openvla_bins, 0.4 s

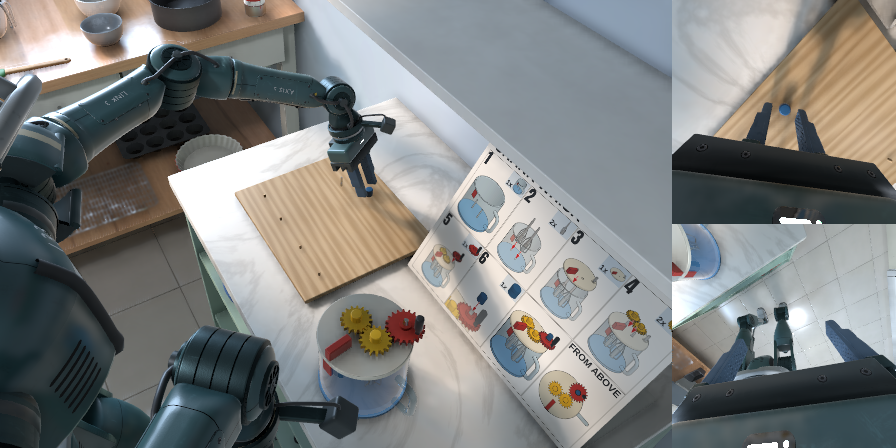R -81 250 590, 0 68 74, 25 71 -65, 110. L 62 -81 1232, 30 76 58, -48 64 -60, 34. Base. Camera 1746, 0 -68 -74

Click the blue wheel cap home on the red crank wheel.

128 128 128 128 128 128 255 129 131 131 128 128 128 0 128 128 128
